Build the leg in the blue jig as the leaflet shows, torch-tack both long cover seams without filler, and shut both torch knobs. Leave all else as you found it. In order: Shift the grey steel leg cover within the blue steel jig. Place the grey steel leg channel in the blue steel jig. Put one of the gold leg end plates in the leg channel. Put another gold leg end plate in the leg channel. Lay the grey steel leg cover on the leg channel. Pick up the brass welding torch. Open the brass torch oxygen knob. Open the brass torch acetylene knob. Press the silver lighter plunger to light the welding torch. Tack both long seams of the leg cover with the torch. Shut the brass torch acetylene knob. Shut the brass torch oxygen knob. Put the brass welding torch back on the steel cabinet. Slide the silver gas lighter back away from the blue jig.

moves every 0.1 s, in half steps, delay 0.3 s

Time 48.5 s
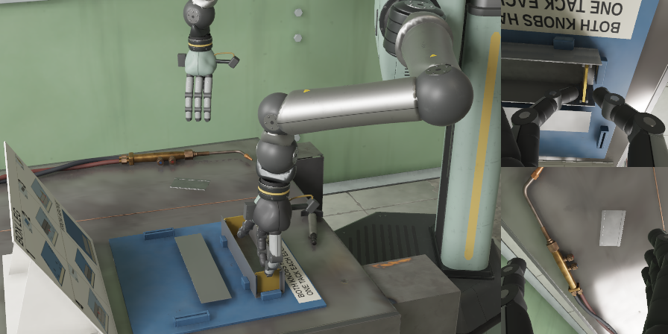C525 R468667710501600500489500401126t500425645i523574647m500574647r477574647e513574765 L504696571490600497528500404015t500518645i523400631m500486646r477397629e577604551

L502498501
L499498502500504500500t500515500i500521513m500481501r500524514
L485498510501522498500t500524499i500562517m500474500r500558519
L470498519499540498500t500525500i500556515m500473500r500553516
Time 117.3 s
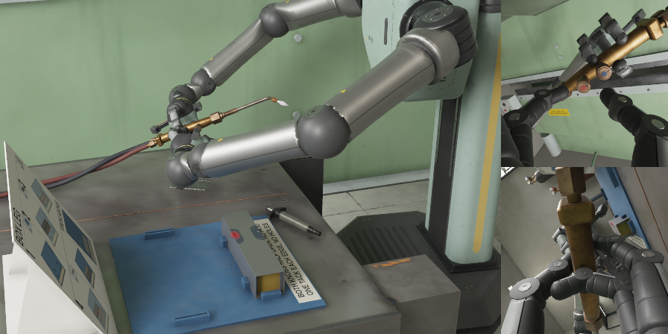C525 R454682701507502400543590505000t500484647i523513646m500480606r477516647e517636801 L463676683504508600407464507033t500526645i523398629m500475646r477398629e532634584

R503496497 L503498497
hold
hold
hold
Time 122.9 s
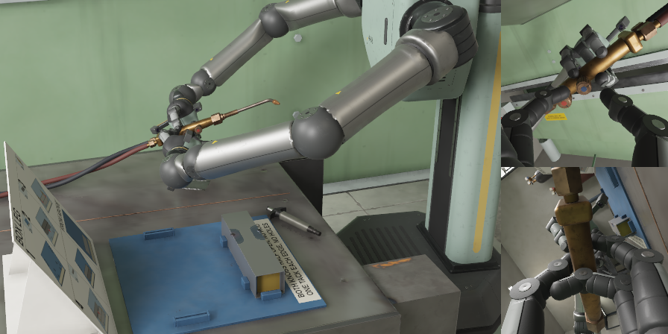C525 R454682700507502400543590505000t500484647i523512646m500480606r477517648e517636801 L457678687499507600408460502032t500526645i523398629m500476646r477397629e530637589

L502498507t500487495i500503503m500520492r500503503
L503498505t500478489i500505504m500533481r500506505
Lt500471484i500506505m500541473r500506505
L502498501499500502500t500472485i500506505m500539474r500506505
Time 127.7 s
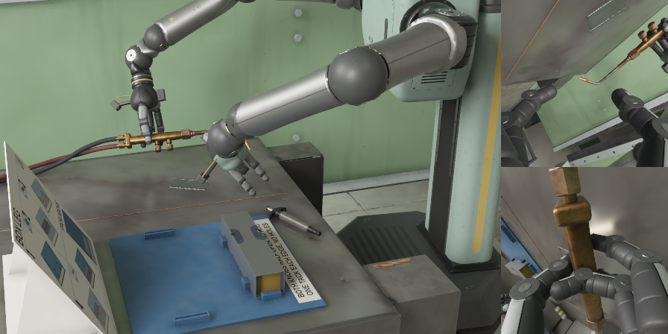C525 R430699728516579441514557581000t500484647i523512646m500480606r477517648e496604776 L483680661497557582423446534059t500539645i523398629m500462646r477398629e544600565

L540508482477468473500e518482488
L543510479471462477500
R502494501 L545512480468460481500
L545516480468460483500
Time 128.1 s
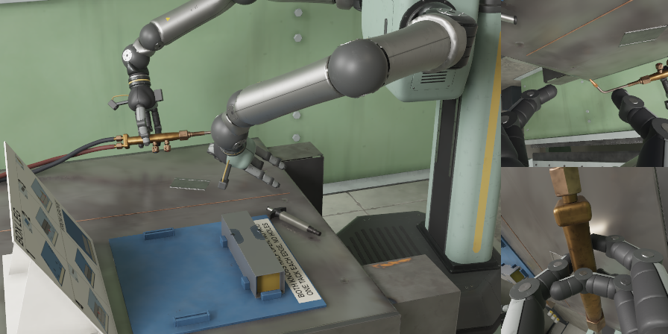C525 R429699729516582445512554583000t500484647i523512646m500480606r477517648e495605773 L490683657503567574405478524059t500539645i523397629m500462646r477398629e544597565

L545516481468460483500
L543516481468460483500
L543518481468460481500
L543518481468460481500
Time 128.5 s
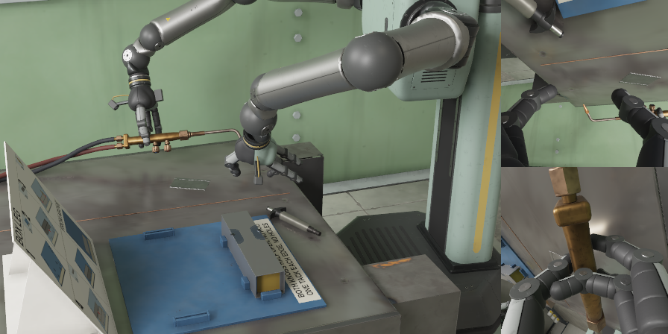C525 R429699729516582445512554583000t500484647i523512646m500480606r477517648e495605772 L499687652494582557400496496059t500539645i523397629m500462646r477398629e550593561

L542520483468460483500e455476541
L542520483468460483500
L543518481468460481500
L542518483468460481500
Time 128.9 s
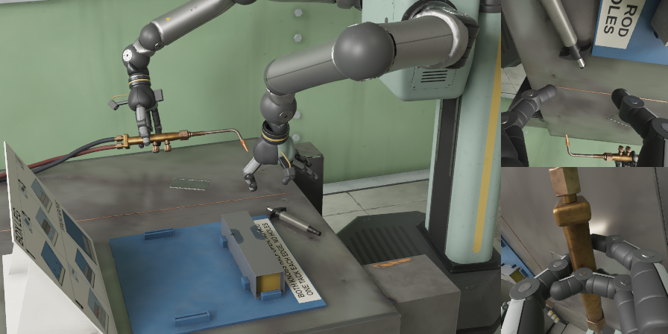C525 R429699729516582445512554583000t500484647i523512646m500480606r477517648e495605772 L509691648493594533406505466059t500539645i523397629m500462646r477398629e546590564

L538518484469462483500
L524512490480476490500
hold
hold
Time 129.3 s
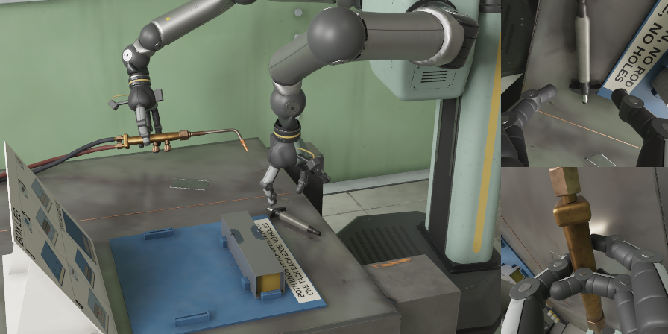C525 R429699729516582445512554583000t500484647i523512646m500480606r477517648e495605772 L518696643500600508422506438059t500539645i523397629m500462646r477398629e536586575

hold
hold
hold
hold
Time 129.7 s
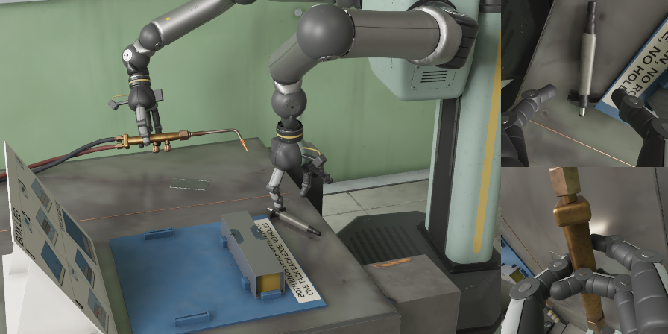C525 R429699729516582445512554583000t500484647i523512646m500480606r477517648e495605772 L520697642503600503426504432059t500539645i523397629m500462646r477398629e531586580

hold
L502500501
hold
hold
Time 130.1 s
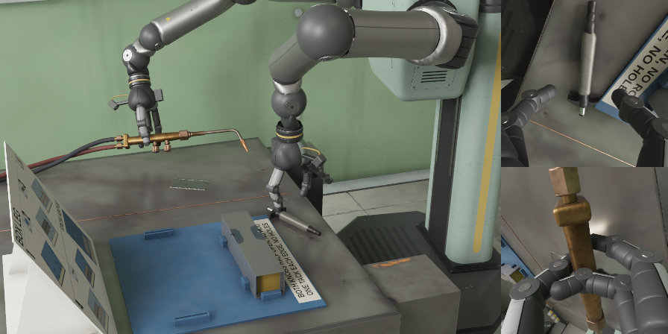C525 R429699729516582445512554583000t500484647i523512646m500480606r477517648e495605772 L519697642503600503426504432059t500539645i523397629m500462646r477398629e531586580

hold
R504504501499500502500 L505520497t500497500m500503500
R506512502 L507542498t500493500m500507500
R506516502498498501500 L505544497t500490500m500510500e496554493
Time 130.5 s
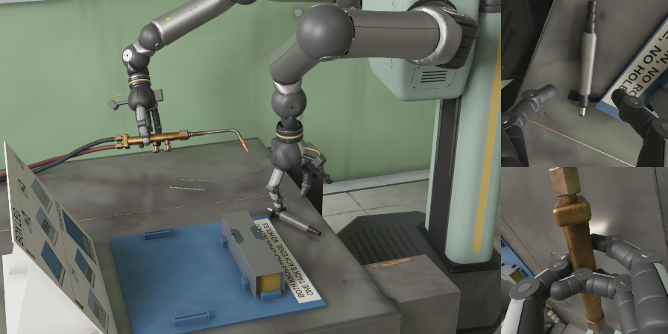C525 R429699729516582445512554583000t500484647i523512646m500480606r477517648e495605772 L520697642503600503426504432059t500539645i523397629m500462646r477398629e531586580

R504514501495498503500 L502532499t500497500m500505500
R505516504497498503500 L502526499t500486497i500504503m500520495r500504503
R505512504498498501500 L502522501500500500500t500498500i500500501m500501500r500500499
R506506502 L502514499t500496500i500499499m500501501r500499499
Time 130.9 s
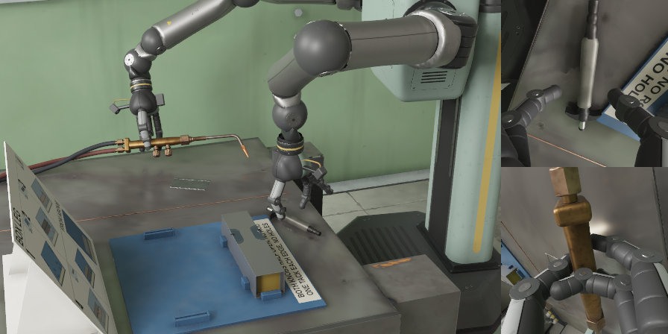C525 R429703729515581444510555583000t500484647i523512646m500480606r477517648e496607773 L520705642503600503426504432046t500533645i523397629m500469647r477398629e530592579

Lt500491498i500501501m500511497r500500501
R502494501500500500500 Lt500499501i500499499m500499501r500499499
R502494501 L502498501i500499499r500499500
hold
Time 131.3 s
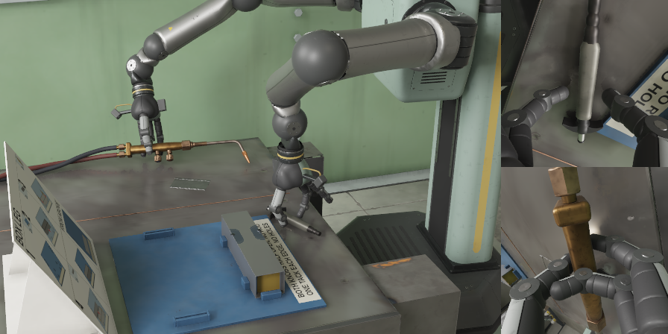C525 R430706730515580442509557582000t500484647i523512646m500480606r477517648e496610774 L520709642503600503426504432036t500528645i523398630m500475646r477398629e530597580

R502498499500500500500t500516494i500493497m500499500r500488495 Lt500499501m500501501
R502498501t500506498i500498499r500496499 L502500501t500495500m500506500
R501496502t500499500i500501500m500499500r500501500 L502502501t500491500m500510500
R501492504m500499500 Lt500494500m500505500
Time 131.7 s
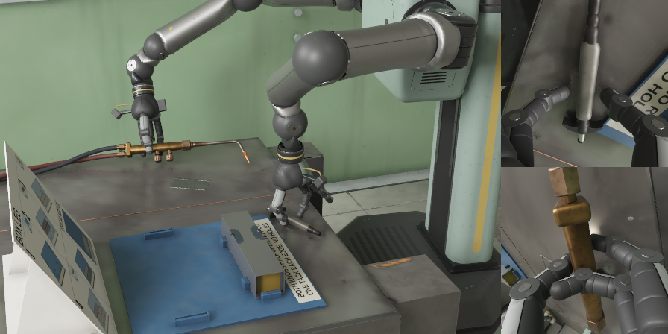C525 R430706730515580442509557582000t500484647i523512646m500480606r477517648e496610774 L520709642503600503426504432034t500527645i523398629m500475647r477397629e530597580

R503492505t500499500m500500501 L501500498t500494500m500505500
R500492506t500499500i500500499r500498499 Lt500497499m500505499
R500492508t500498498i500502499m500507511r500498498 Lt500489496i500503503m500517494r500504503
R499492510t500494497i500505499m500521528r500500497 L502500501t500482492i500505504m500526487r500506505
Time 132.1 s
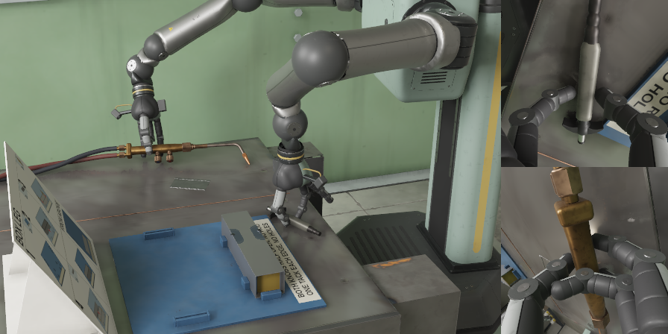C525 R430707730515580442509557582000t500482647i523515647m500481606r477522649e496610774 L520710642503600503426504432019t500520645i523398629m500483647r477397629e529597580

R499492512t500492498i500509500m500533534r500504498 Lt500482492i500506505m500526487r500506505
R500492515t500491499i500512501m500538528r500509500 L500494500t500483493i500506505m500523489r500506505
R500490516t500490499i500512500m500529513r500511500 L502488499500502500500t500485494i500506505m500522490r500506505
R498484520i500508500m500525507r500508500 L507488498500514500500i500507505m500521490r500507505
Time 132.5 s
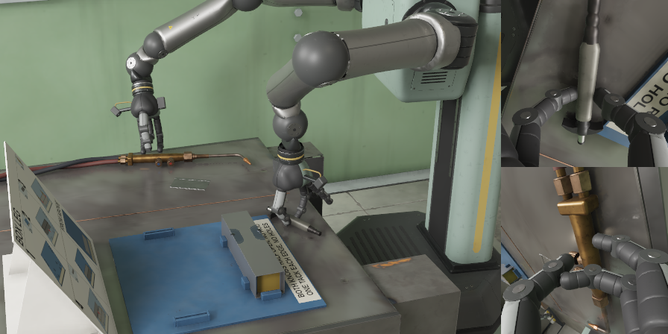C525 R429705732515580442509557582000t500478646i523518646m500491623r477521647e496610774 L520710642503600503426504432013t500517644i523401632m500487646r477401632e529597580

R498476522i500504500m500516504r500503500 L514492496500526500500t500486495i500507505r500507504
R496458522m500510503 L517494492500532500500i500507504m500520491r500507504
R497442518t500499500m500503501 L517496492500534500500i500507504r500507504
R499428512 L517498492500534500500t500487495i500507504m500519492r500507504
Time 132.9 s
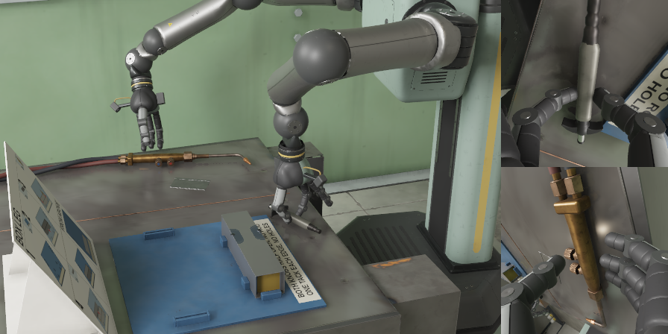C525 R428703736515580442509557582041t500469645i523531646m500528645r477532647e496609775 L521708642504600503422504438013t500517644i523408637m500486646r477408638e530596579

R502422507m500498500 L517498492500534500500i500507504m500518492r500507504e508514488
R503424503e502462501 L517498492500532500500t500488495i500507503r500506503e510516486
R502432501m500498500e500474494 L516498494500532500500t500489496m500517493
R502460499 L516498494500534500500i500503501m500516493
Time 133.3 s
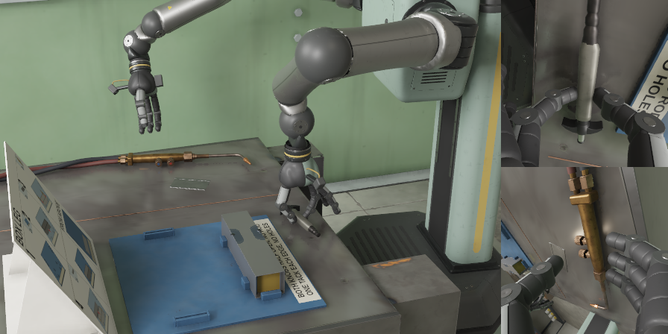C525 R427690740514580442509557582048t500467645i523531646m500534647r477531647e497601778 L525708640504600501408504460013t500517645i523416642m500486646r477417643e531595578

Rm500499500 L516498494500534500500r500502501
L516498494500532500500
L514500494500530500500t500490496
L510506494500520500500m500515493
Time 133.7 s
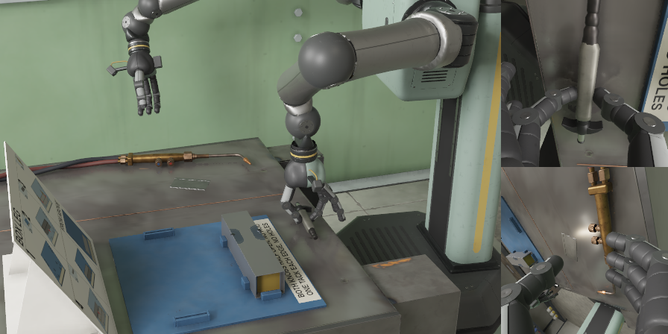C525 R428679740514580442509557582047t500467645i523531646m500532647r477531647e498593780 L528708638504600500401504485013t500517645i523422645m500486646r477421645e532597577

L505510497
L502506501m500515494
Lt500489496m500516493
Lt500488496m500517493
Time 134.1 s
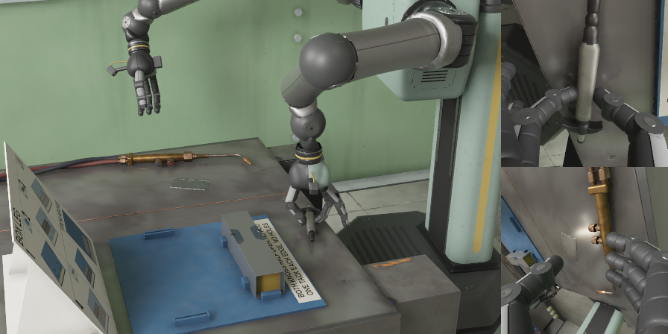C525 R428679740515580442509557582046t500467645i523531646m500531647r477531647e498593779 L531709637504600499400504503013t500517645i523422645m500486646r477422645e532597576

hold
Lt500491497m500513495
Lt500497499m500505499
Lt500501500m500500499
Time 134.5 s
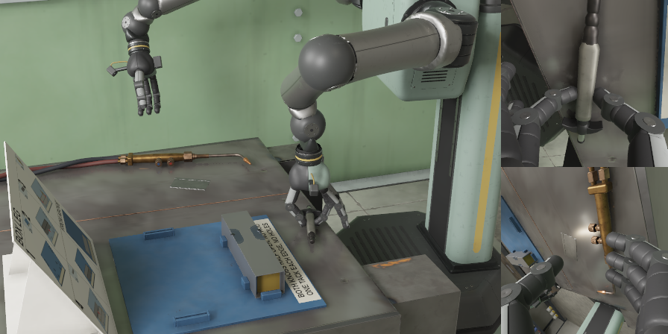C525 R428679740515580442509557582046t500467645i523531646m500531647r477531647e498593779 L531710637504600499400504503013t500517645i523422645m500486646r477422645e532598576

Lm500500499
Lt500501499m500500499
Lt500501500m500499500
Lt500503500m500497500
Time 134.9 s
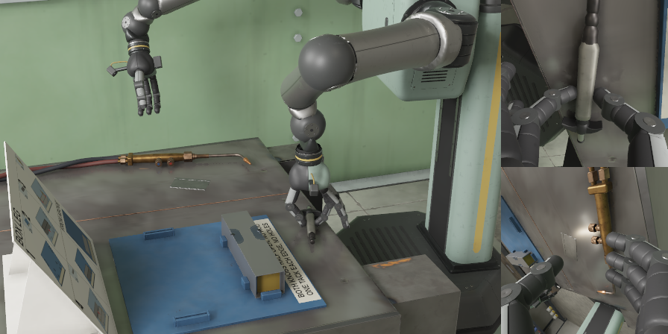C525 R428679740515580442509557582046t500467645i523531646m500531647r477531647e498593779 L531710637505600499400505503016t500518645i523422645m500485647r477422645e532598576

Lt500508500i500492496m500492500r500492496
Lt500510500i500486493m500490500r500486492
Lt500512500i500486492m500488500r500486492
Lt500508500i500487491r500487491
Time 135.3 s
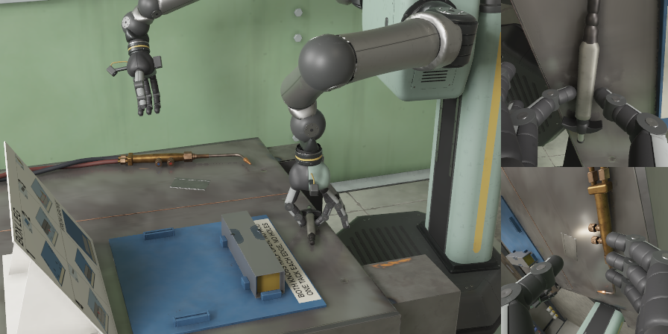C525 R428679740515580442509557582046t500467645i523531646m500531647r477531647e498593779 L531710637504600500400505503020t500520645i523422645m500483646r477422645e532598576

Li500488491r500488491
Lr500490492
Li500494495m500499500
Lr500496497
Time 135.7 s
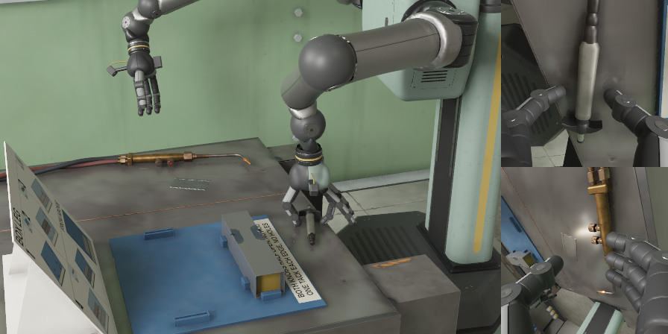C525 R428679740515580442509557582046t500467645i523531646m500531647r477531647e498593779 L531710637505600500400505503042t500531645i523406636m500471646r477407636e532598576

hold
Li500499499
hold
hold
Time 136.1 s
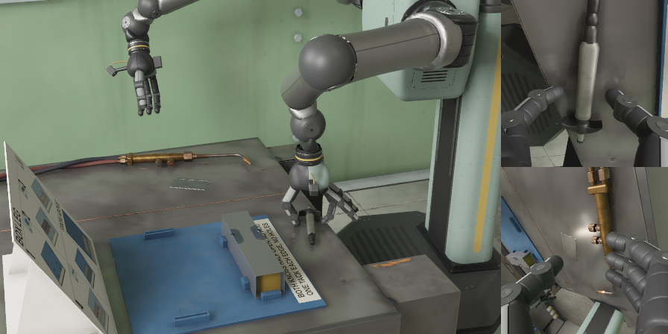C525 R428679740515580442509557582046t500467645i523531646m500531647r477531647e498593779 L531710637504600500400505503045t500532645i523399630m500470646r477398629e532598576

L502496501
L502488501
L500474500
L500460500
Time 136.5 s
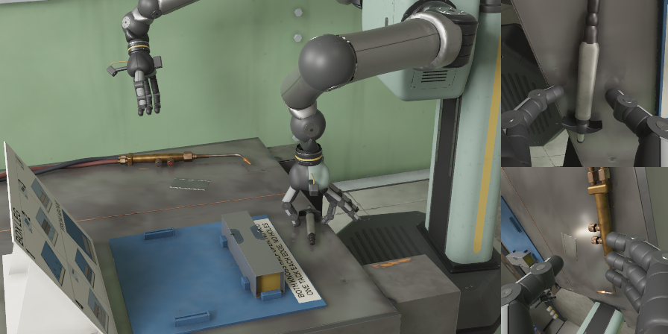C525 R428679740515580442509557582046t500467645i523531646m500531647r477531647e498593779 L531709637505600499400505503045t500532645i523398629m500470646r477397629e532598576

L498454506
L496452515e498466508
L493452525e491462518
L491452531e487464525
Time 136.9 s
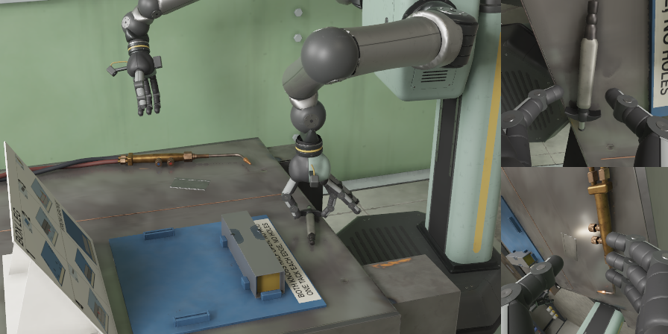C525 R428679740515580442509557582046t500467645i523531646m500531647r477531647e498593779 L531703638504600500400504503045t500532645i523398629m500470646r477397629e533595576

L490454535e485468525
L491458533e487470525
L496474520
hold
